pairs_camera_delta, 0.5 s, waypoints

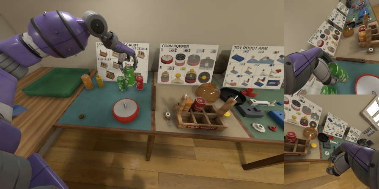R 447 110 197, 0 72 70, 63 -54 56, 22, tips 15 28 125, 23 65 125, 6 65 125, -10 40 66. L -70 -133 495, -1 72 69, -81 40 -43, 46, tips 15 -15 124, 24 -76 125, 6 -75 125, -10 -43 55. Base. Head 29 44. Camera 481, 0 -72 -69

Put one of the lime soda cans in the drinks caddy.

R: position x=+0 y=+0 z=+0 rotation rx=+0.0 ry=-0.1 rz=+0.0 thumb thumb_x=+0 thumb_y=+0 thumb_z=+0 index index_x=+0 index_y=+1 index_z=+1 middle middle_x=+0 middle_y=+0 middle_z=+0 ring ring_x=+0 ring_y=+0 ring_z=+0 | L: position x=+185 y=-8 z=+55 rotation rx=+0.6 ry=-3.9 rz=-3.9 grip=-15 thumb thumb_x=+1 thumb_y=-17 thumb_z=-3 index index_x=-1 index_y=+9 index_z=-2 middle middle_x=+0 middle_y=+10 middle_z=-2 ring ring_x=+0 ring_y=+0 ring_z=+0 | base forward=+0 left=+0 turn_left=+0.0
